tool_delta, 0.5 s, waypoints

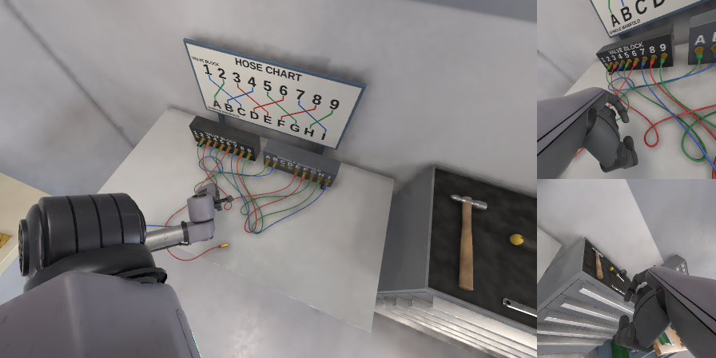R 371 600 -205, 49 87 11, 64 -45 62, 12, tips 16 27 109, 23 66 110, 5 44 74, -11 40 66, -27 37 59. L -196 818 336, 15 99 -1, 40 -7 -92, 12, tips 16 -28 108, 23 -66 110, 5 -43 74, -11 -40 66, -27 -38 59. Base. Head 59 62. Camera 896, 0 88 47, 100 0 0

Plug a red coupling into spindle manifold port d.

R500500500500500501501t500500500i501500500m500500499r500500500l500500499 L500500500500500500501t500500500i500500500m500500500r500500500l500500500 B496471523 E499500
